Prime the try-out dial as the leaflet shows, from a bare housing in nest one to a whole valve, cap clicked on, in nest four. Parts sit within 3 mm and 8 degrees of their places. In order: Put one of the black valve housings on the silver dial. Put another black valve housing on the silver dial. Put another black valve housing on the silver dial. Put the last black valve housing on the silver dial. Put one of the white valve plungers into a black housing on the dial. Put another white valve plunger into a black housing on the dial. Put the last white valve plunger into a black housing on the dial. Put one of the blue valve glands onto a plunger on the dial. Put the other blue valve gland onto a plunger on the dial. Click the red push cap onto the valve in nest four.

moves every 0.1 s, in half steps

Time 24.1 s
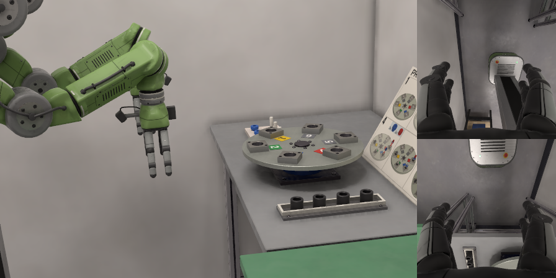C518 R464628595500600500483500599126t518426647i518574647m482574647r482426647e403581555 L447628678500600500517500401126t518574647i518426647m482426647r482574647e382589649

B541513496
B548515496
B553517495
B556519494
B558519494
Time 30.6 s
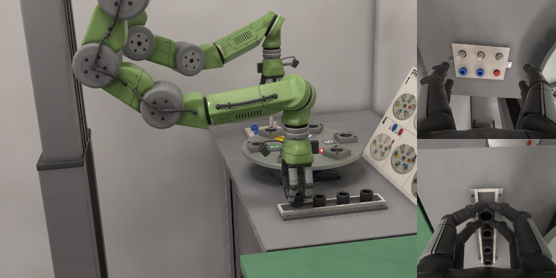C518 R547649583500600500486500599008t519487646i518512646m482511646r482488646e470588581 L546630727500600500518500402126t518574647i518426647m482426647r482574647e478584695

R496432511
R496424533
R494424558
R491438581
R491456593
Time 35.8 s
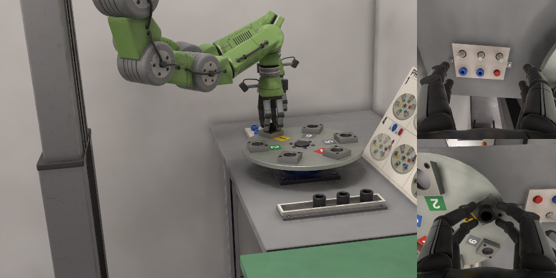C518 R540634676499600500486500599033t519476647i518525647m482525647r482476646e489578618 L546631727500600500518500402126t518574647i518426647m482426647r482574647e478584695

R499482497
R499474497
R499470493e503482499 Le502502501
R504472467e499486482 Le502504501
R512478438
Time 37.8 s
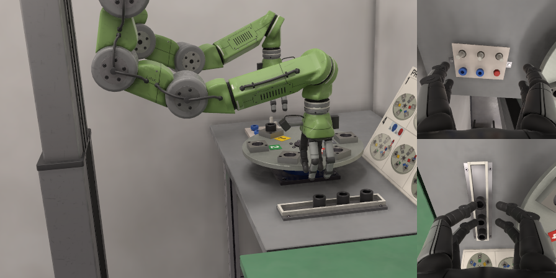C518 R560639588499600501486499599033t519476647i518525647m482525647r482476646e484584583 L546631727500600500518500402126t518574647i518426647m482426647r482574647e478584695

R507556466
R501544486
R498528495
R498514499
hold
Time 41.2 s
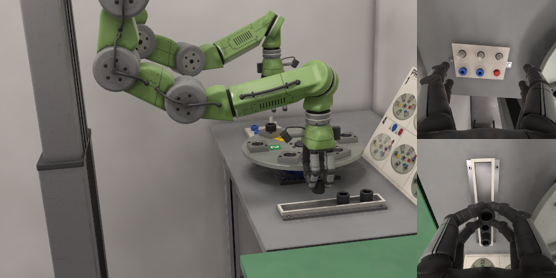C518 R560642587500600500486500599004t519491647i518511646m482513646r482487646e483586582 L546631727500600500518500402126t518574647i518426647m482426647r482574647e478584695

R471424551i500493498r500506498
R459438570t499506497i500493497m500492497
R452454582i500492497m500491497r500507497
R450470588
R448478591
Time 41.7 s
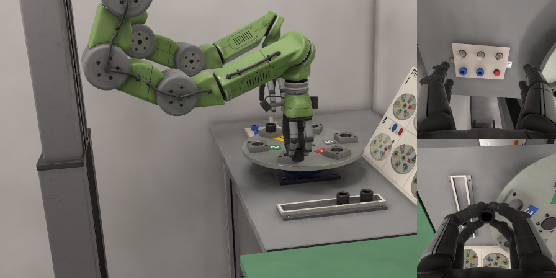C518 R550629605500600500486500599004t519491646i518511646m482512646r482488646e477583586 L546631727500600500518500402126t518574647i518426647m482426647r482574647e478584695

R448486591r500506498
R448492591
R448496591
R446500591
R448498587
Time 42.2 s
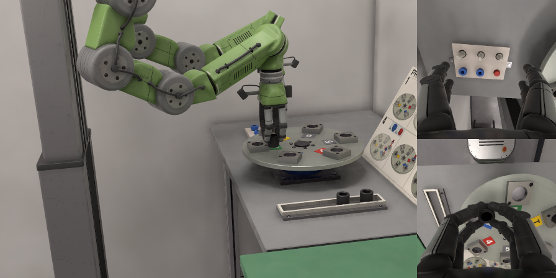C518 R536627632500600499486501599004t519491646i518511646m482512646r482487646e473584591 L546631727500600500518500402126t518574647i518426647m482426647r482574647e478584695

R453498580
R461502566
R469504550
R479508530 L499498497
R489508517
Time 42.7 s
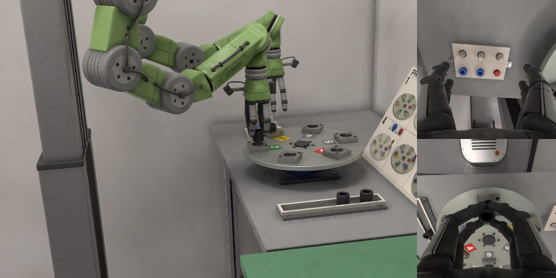C518 R528629646500600499487501599004t519491646i518511646m482512646r482487646e473585596 L546631727500600500518500402126t518574647i518426647m482426647r482574647e478584695

R495506507
R498504499
hold
hold
hold
hold
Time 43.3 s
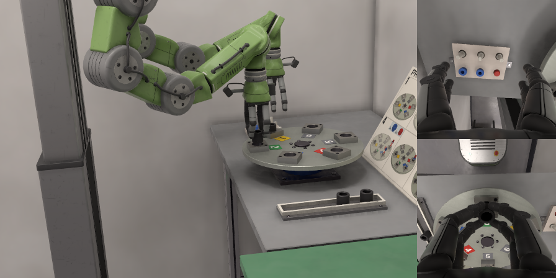C518 R528630646499600500486500599004t519491646i518511646m482512646r482487646e473586596 L546631727500600500518500402126t518574647i518426647m482426647r482574647e478584695

R497508497
R497518497
R498520499
R498516499
R499508497
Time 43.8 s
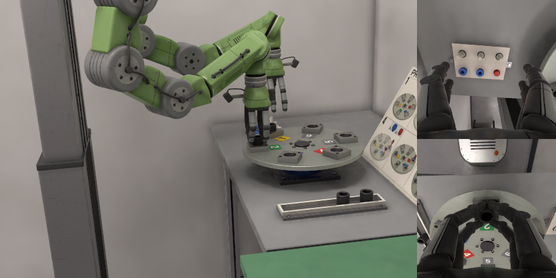C518 R528633647499600500487500599004t519491646i518511646m482512646r482487646e472588596 L546631727500600500518500402126t518574647i518426647m482426647r482574647e478584695

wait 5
R497500497
hold
hold
R499500497t500504499i500494498m500494498r500505499
Rt500501499i500498499m500498499r500502499
Rt500499500i500501500m500501500r500499500
Rt500499500i500501500m500501500r500499500
Rt500498500i500502500m500502500r500498500
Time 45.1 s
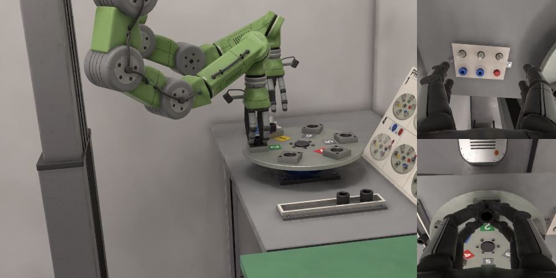C518 R528634646500600500486500599006t519490646i518512646m482514647r482486646e472588596 L546631727500600500518500402126t518574647i518426647m482426647r482574647e478584695

Rt500497500i500502500m500502500r500497500
Rt499492500i500506500m500506500r500494500
Rt499485500i500513500m500513500r500487500
Rt499488500i500514500r500490500
Rt500493500i500507500m500506500r500495500
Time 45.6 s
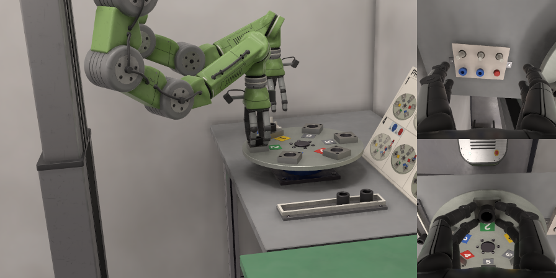C518 R528634646499600500486500599033t518476646i518525646m482526647r482475646e472588596 L546631727500600500518500402126t518574647i518426647m482426647r482574647e478584695

Rt500499500
Rm500498500
hold
R498490499
R498482499
R499474497
R500470494
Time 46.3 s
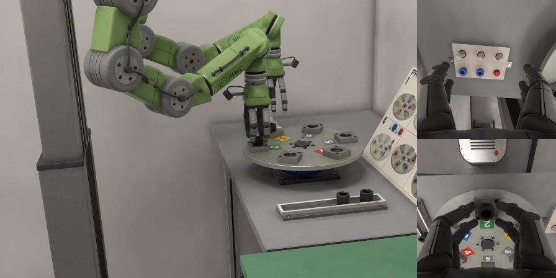C518 R528631646500600500486500599034t519475647i518525646m482524647r482475646e472587596 L546631727500600500518500402126t518574647i518426647m482426647r482574647e478584695

R516472476
R534478453
R553490433
R562500419
R567506415
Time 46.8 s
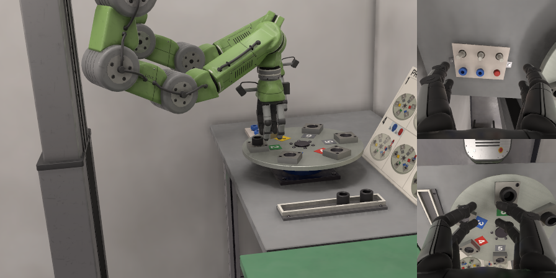C518 R538627634499600500486500599034t519475647i518525646m482524647r482475646e476584593 L546631727500600500518500402126t518574647i518426647m482426647r482574647e478584695

R569510413
R568512415
R567512415
R567512415
R567514415
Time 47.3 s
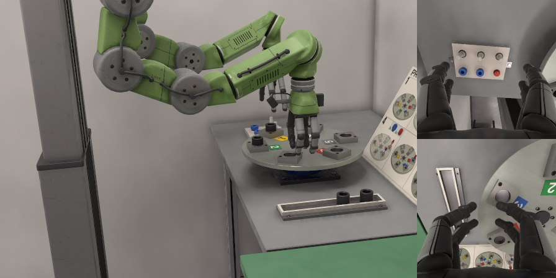C518 R555630613499600501486499599034t519475647i518525646m482524647r482475646e485583589 L546631727500600500518500402126t518574647i518426647m482426647r482574647e478584695

R567520415
R565526418
R560534425
R551542437
R535550456
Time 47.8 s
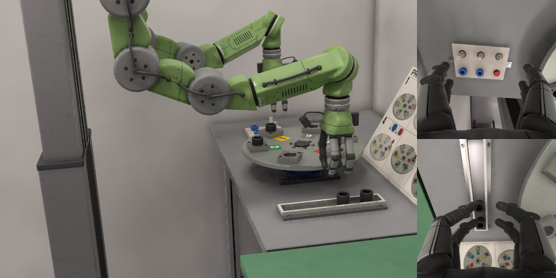C518 R573638591498600500486499599034t519475647i518525646m482524647r482475646e497583584 L546631727500600500518500402126t518574647i518426647m482426647r482574647e478584695

R519552475
R506540491
R498526499
R497512501
R497506501
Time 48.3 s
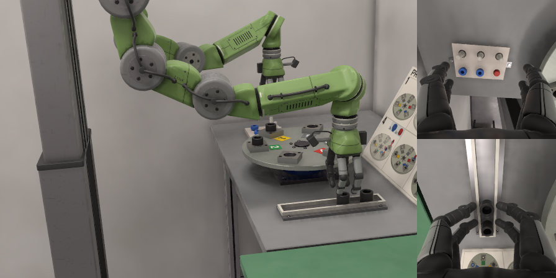C518 R576648587499600500486500599034t519475647i518525646m482524647r482475646e499585583 L546631727500600500518500402126t518574647i518426647m482426647r482574647e478584695

hold
R498500499
hold
hold
R498512499t500505500i500496500m500495500r500504500
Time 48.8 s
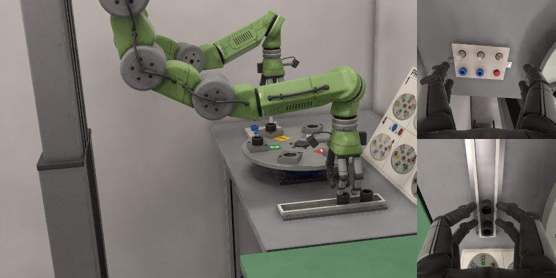C518 R576648587499600500486500599034t519475647i518525646m482524647r482475646e499585583 L546631727500600500518500402126t518574647i518426647m482426647r482574647e478584695

R498524499
R498526499t500505500i500496500m500495500
R498520499t500505500i500496500m500495500r500504500
Rt500505500i500496500m500495500r500504500
R496502499t500505500i500496500m500495500
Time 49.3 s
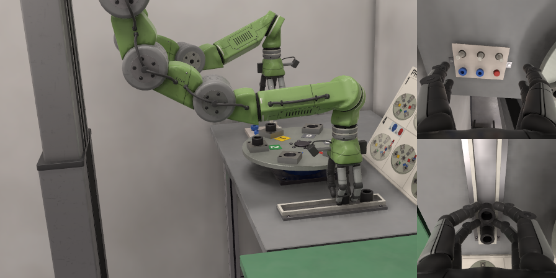C518 R576654587499600500486500599019t519484647i518519646m482517647r482481646e499587583 L546631727500600500518500402126t518574647i518426647m482426647r482574647e478584695

Rt500505500i500496500m500495500r500504500
Rt500505500i500496500m500495500r500504500
Rt500505500i500496500m500495500
Rt500499500i500496501m500500499r500504501
Ri500495500m500501499r500504500
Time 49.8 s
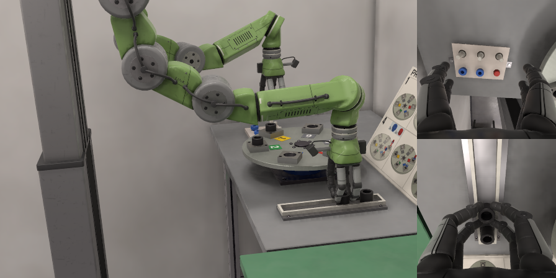C518 R576654587499600500486500599011t519488647i518515647m482513647r482486646e499587583 L546631727500600500518500402126t518574647i518426647m482426647r482574647e478584695

Ri500501500r500504500
Rt500503499i500498499m500497499r500502499
Rt500507498i500492497m500492498r500507497
R498496499t500508498i500490497m500490497r500508497
R498484499r500508497
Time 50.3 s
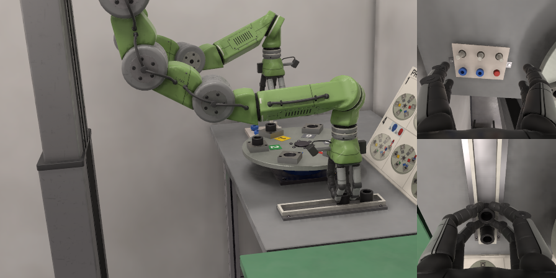C518 R576653587499600500486500599007t519489646i518512647m482512646r482488646e499587583 L546631727500600500518500402126t518574647i518426647m482426647r482574647e478584695

R497468501i500492497e502484501 Le502502501
R494450504r500508497
R489438511
R474430526
R459432544
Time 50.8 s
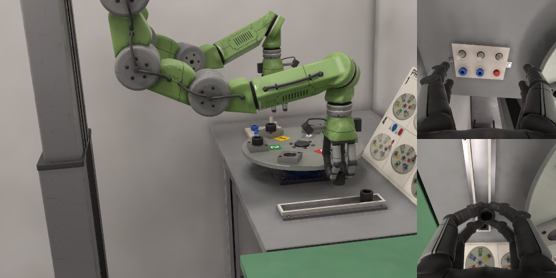C518 R574640590500600500486500599007t519490647i518512647m482511646r482489646e496583584 L546631727500600500518500402126t518574647i518426647m482426647r482574647e478585695

R446442558
R441454567
R437464572
R437472572
R440482569
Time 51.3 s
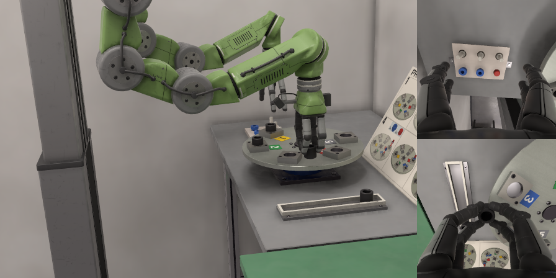C518 R557628609500600500486500599006t519490647i518512647m482511646r482489646e485583588 L546631727500600500518500402126t518574647i518426647m482426647r482574647e478585695

R444492564
R451500552
R463502539
R475506525
R486510514
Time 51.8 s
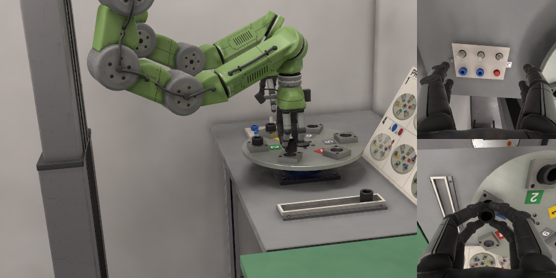C518 R548628620500600500486500599006t519490647i518512647m482511646r482489646e479584591 L546631727500600500518500402126t518574647i518426647m482426647r482574647e478585695

R493508506
hold
hold
R499500497
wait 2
R497508497
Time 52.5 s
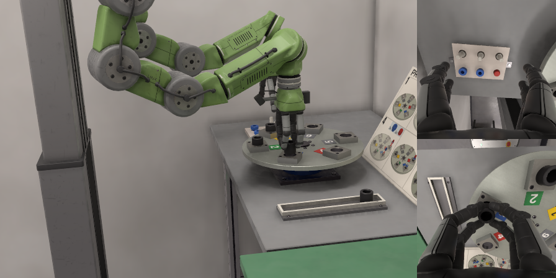C518 R548630621499600500486500599006t519490647i518512647m482511646r482489646e479585591 L546631727500600500518500402126t518574647i518426647m482426647r482574647e478585695

R497518497
R498520499
R498516499
R498510499
hold
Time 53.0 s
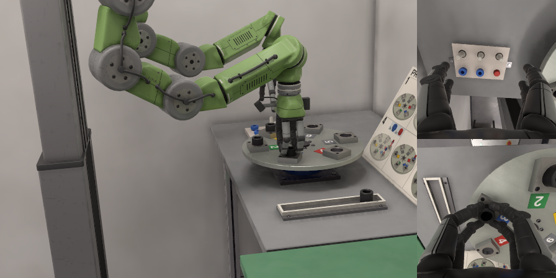C518 R547634621499600500486500599006t519490647i518512646m482511646r482489646e479587591 L546631727500600500518500402126t518574647i518426647m482426647r482574647e478585695

hold
Rt499504498i501494498m501495498r501505498
Rt500501499i500498499m500498499r500502499
Rt500499500i500501500m500501500r500499500
Rt500499500i500501500m500501500r500499500
Rt500498500i500502500m500502500r500498500
Rt500497500i500502500m500503500r500498500
Rt500493500i500506500m500507500r500494500
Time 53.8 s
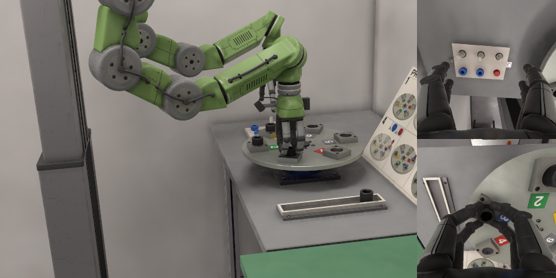C518 R547634621499600500486500599010t519488646i518514647m482513646r482487646e479587591 L546631727500600500518500402126t518574647i518426647m482426647r482574647e478585695

Rt499486500i500513500m500514500r500487500
Rt499489500i500511500m500511500
Rt499494500i500506500m500506500r500494500
hold
Rt500501500
R499498497
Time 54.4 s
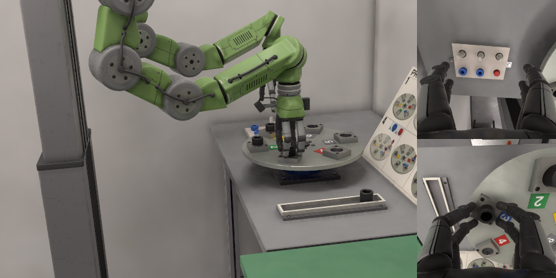C518 R547634621499600500486500599034t518475647i518525647m482525646r482475646e478587591 L546631727500600500518500402126t518574647i518426647m482426647r482574647e478585695

R499492497
R497482497
R496474499
R501470496
R523472481
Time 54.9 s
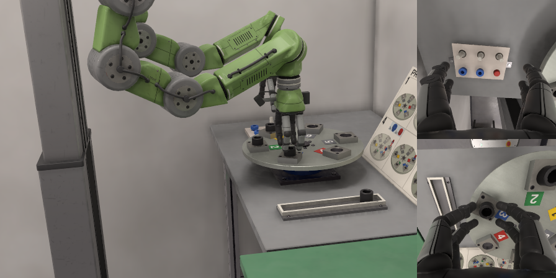C518 R547630621500600500486500599034t518476647i518525647m482525646r482476646e479585591 L546631727500600500518500402126t518574647i518426647m482426647r482574647e478585695

R547476463
R568492448
R580506440
R586518435
R587522434
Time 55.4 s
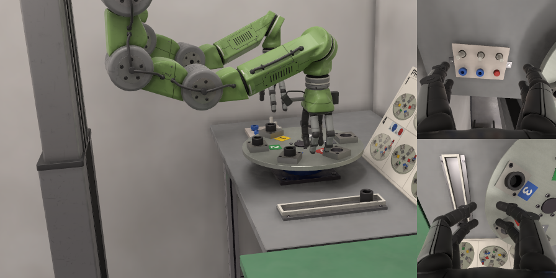C518 R566629608498600500486500599034t518476647i518525647m482525646r482476646e493581590 L547631727500600500518500402126t518574647i518426647m482426647r482574647e478585695

R587526434
R584528437
R577536442
R566546449
R545552464
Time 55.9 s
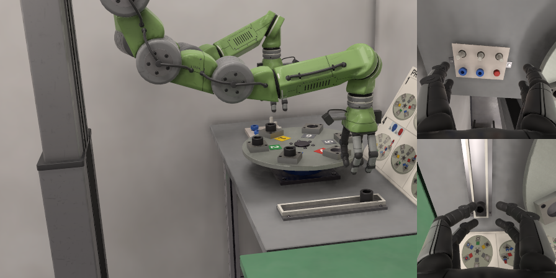C518 R585637593498600500486500599034t518476647i518525647m482525646r482476646e511577585 L546631727500600500518500402126t518574647i518426647m482426647r482574647e478585695

R523552481
R508542490
R501528498
R497514501
R497506501
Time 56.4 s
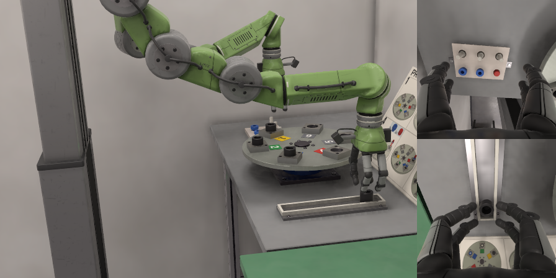C518 R591648589499600500486500599034t518476647i518525647m482525646r482476646e514577584 L546630727500600500518500402126t518574647i518426647m482426647r482574647e478585695

hold
hold
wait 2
R496498499
R496498500
R496498500
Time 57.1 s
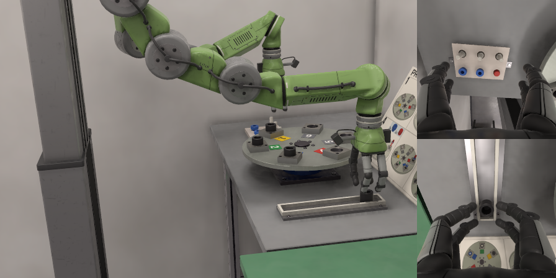C518 R591648590499600500486500599034t518476647i518525647m482525646r482476646e514577584 L546631727500600500518500402126t518574647i518426647m482426647r482574647e478585695

hold
hold
R498510499t500503500i500497500m500498500r500502500e502512501
R496522499t500505500i500495500m500496500r500504500e502514501
R496526499t500505500i500495500
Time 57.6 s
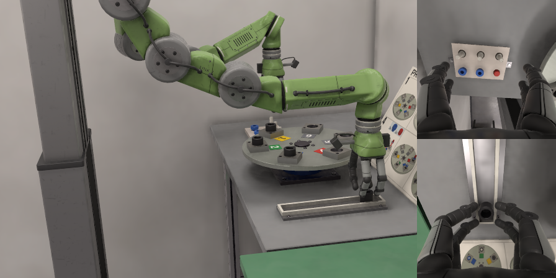C518 R590651590499600500486500599027t518479647i518522647m482523646r482478646e514580584 L546631727500600500518500402126t518574647i518426647m482426647r482574647e478586695

R498518499t500505500i500495500m500496500r500504500
R496512499t500505500i500495500m500496500r500504500
Rt500505500i500495500m500496500r500504500
Rt500505500i500495500m500496500r500504500
Rt500505500i500495500m500496500r500504500
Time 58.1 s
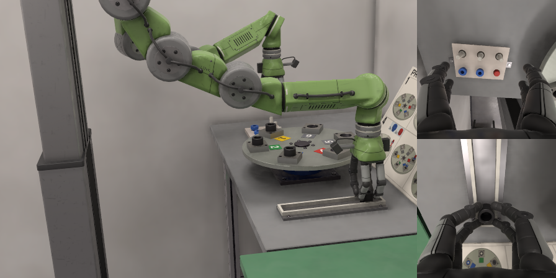C518 R590654590499600500486500599014t518486647i518516647m482518646r482483646e514580584 L546631727500600500518500402126t518574647i518426647m482426647r482574647e478586695

Rt500505500i500495500m500496500r500504500
Rt500505500i500495500m500496500r500504500
Rt500500499i500494500m500501500r500504500
Rt500502499i500496498m500497499r500503499
Rt500505497i500492496m500492497r500507497
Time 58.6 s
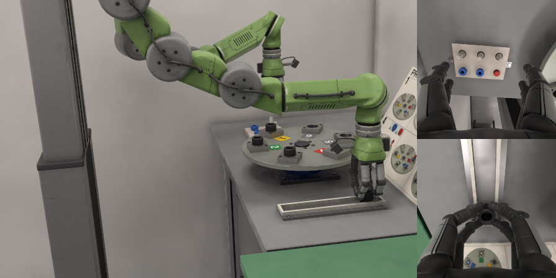C518 R590654590499600500486500599006t519489646i518511647m482516646r482486647e514580584 L546631727500600500518500402126t518574647i518426647m482426647r482574647e478586695

Rt500507498m500491497r500507497
R498496499i500493497r500507497
R498484499
R497466501
R496446505
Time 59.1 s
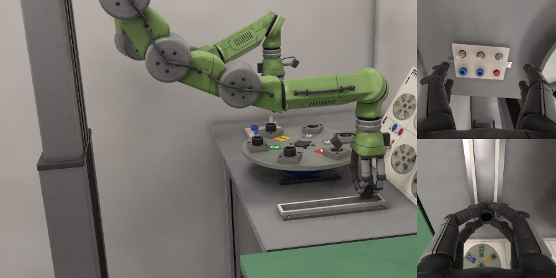C518 R590649590500600500486500599001t519492646i518509646m482514646r482487646e514580584 L546631727500600500518500402126t518574647i518426647m482426647r482574647e478586695

R493430512
R487422533
R479424558
R471438579
R468454591
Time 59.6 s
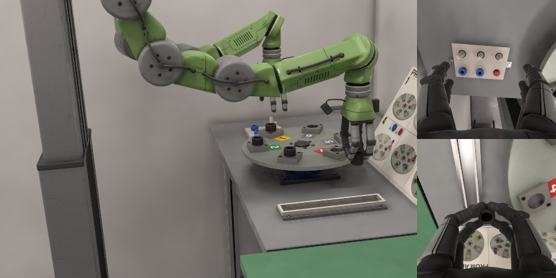C518 R586631603500600500486500599001t519492646i518509646m482514646r482487646e510577589 L546631727500600500518500402126t518574647i518426647m482426647r482574647e478586695

R467470594
R470478591
R474490576
R479498558
R485506537
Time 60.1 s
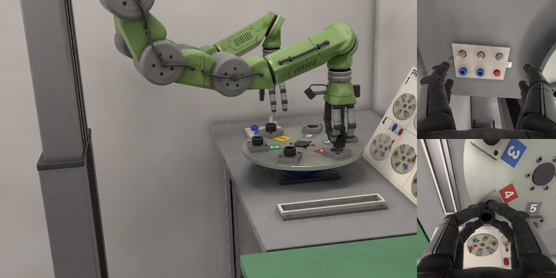C518 R580628624500600499486500599001t519492646i518509646m482514646r482487646e508577598 L546631727500600500518500402126t518574647i518426647m482426647r482574647e478586695

R490508520
R495506507
R498504499
hold
hold
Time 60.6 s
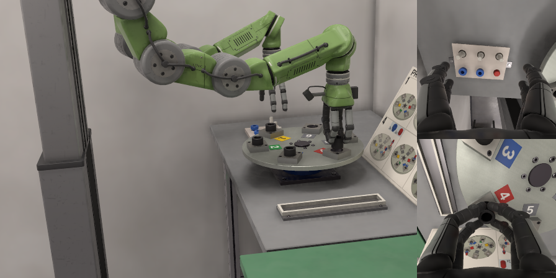C518 R579630626499600500486500599001t519492646i518509646m482514646r482487646e507577599 L546631727500600500518500402126t518574647i518426647m482426647r482574647e478586695

R496498499
R496498499
R496500499
R497508497
R497516497
R497518497
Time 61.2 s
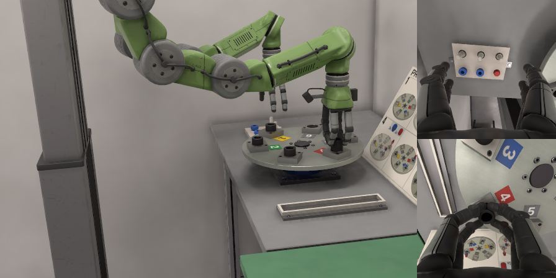C518 R579631626499600500486500599001t519492646i518509646m482514646r482487646e507578599 L546631727500600500518500402126t518574647i518426647m482426647r482574647e478586695

R498518499
R498510499
hold
hold
hold
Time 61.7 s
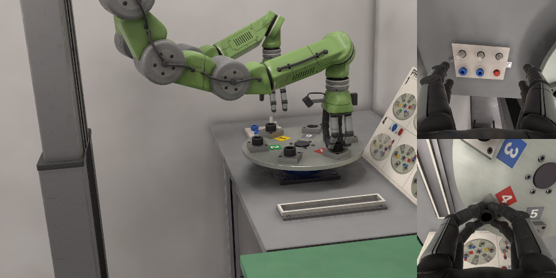C518 R579634626499600500486500599001t519492646i518509646m482514646r482486646e507579599 L546631727500600500518500402126t518574647i518426647m482426647r482574647e478586695

L498506488t500494500i500506500m500506500r500494500
L496516477t500489500i500511500m500511500r500489500
L495528464t500488500i500512500m500512500r500488500e491510484
L496538455t500491500i500511500m500511500r500489500e488514480
L497544460t500493500i500511500m500511500r500489500e488516482
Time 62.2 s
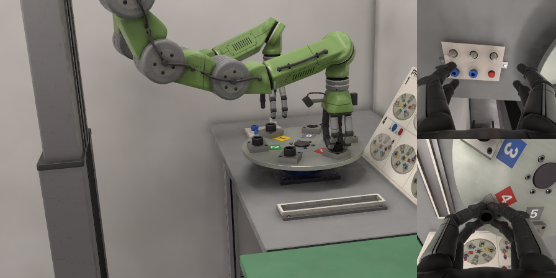C518 R579634626499600500486500599001t519492646i518509646m482514646r482486646e507579599 L546636721500600500518500402106t518561647i518439647m482439647r482561647e476588692

L497542471t500495500i500511500m500511500r500489500
L499530482t500495500i500511500m500511500r500489500
L497520492t500494500i500511500m500511500r500489500
L499510497t500493500i500511500m500511500r500489500
L498506499t500492500i500511500m500511500r500489500
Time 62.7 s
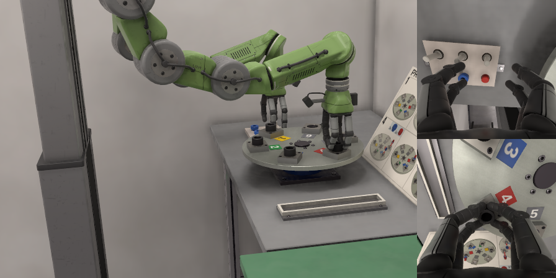C518 R579634626499600500486500599001t519492646i518509646m482514646r482486646e507579599 L546644717500600500518500402080t518552647i518455647m482455647r482545647e474591690

Lt500491500i500512500m500512500r500488500
Lt500491500i500512500m500512500r500488500
Lt500491500i500512500m500512500r500488500
Lt500490500i500512500m500512500r500488500
Lt500488500i500506500m500506500r500494500
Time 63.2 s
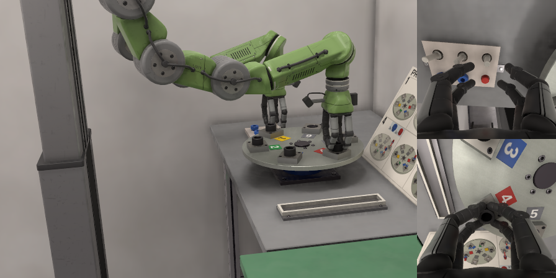C518 R579634626499600500486500599001t519492646i518509646m482514646r482486646e507579599 L546644717500600500518500402053t518540647i518470647m482470647r482530647e474591690

Lt500488500i500506500m500506500r500494500
Lt500487500
Lt500497499i500507499m500507499r500493499
Lt500495498i500510497m500510497r500490497
Lt500496500i500503500m500503500r500497500
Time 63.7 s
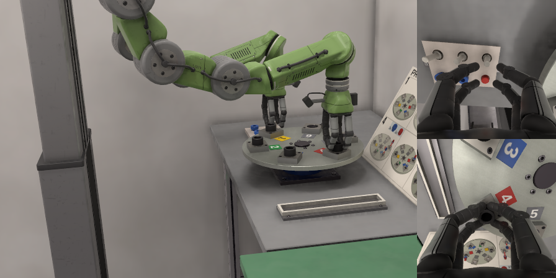C518 R579634626499600500486500599001t519492646i518509646m482514646r482486646e507579599 L546644717500600500518500402029t518525647i518479647m482479647r482521647e474591690

L499510497t500496501i500504501m500504501r500496501
L499522497t500497501
L498524499t500495500i500504500m500504500r500496500
L498520499t500494500i500506500m500506500r500494500
L498510499t500494500i500506500m500506500r500494500
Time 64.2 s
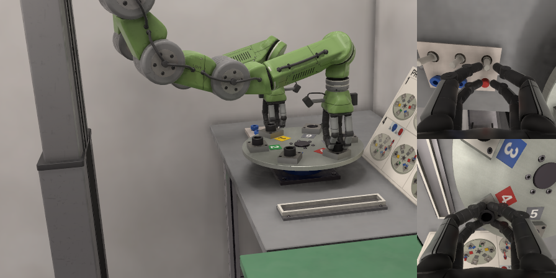C518 R579634626499600500486500599001t519492646i518509646m482514646r482486646e507579599 L546649717500600500518500402015t518517647i518486647m482486647r482514647e474592690

L497504497t500495500i500505500m500505500r500495500
Lt500494500i500506500m500506500r500494500
Lt500499500i500501500m500506500r500494500
L498498499t500498499i500504498m500502499r500498499
Lt500495497i500510495m500506496r500494496
